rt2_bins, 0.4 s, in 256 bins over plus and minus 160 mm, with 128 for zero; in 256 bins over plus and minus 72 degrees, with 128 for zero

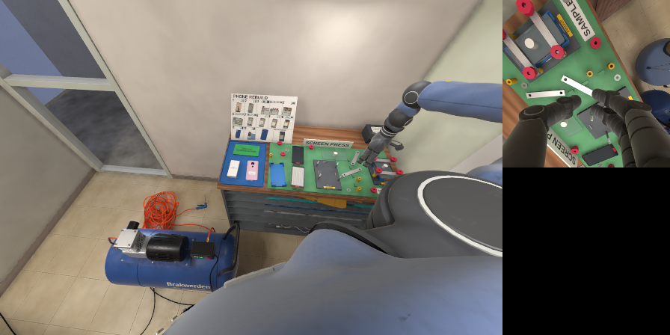R 384 -833 161, 3 1 -100, -33 95 0, 16, tips 0 -20 177, 15 19 178, -15 19 178. Base. Head -28 52. Camera 118 -47 878, 54 -28 -79, -47 -88 -1

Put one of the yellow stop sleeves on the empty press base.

0 117 120 98 128 129 129 227 128 128 128 128 128 128 128 128 128 128 128 128 128 128
